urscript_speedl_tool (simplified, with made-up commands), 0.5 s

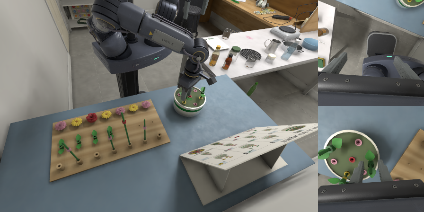R 153 504 493, 0 100 0, -64 0 -77, 32. L 192 281 840, 0 100 0, -81 0 -59, 110. Camera 632, 4 76 64, 100 -6 0

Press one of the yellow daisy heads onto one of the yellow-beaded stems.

right: speedl(in_tool([-0.008, -0.001, -0.108, 0.00, 0.00, -0.06]), a=5)
right: rq_move(181)
left: speedl(in_tool([0.000, 0.000, 0.000, 0.00, 0.00, 0.00]), a=5)
left: rq_move(0)
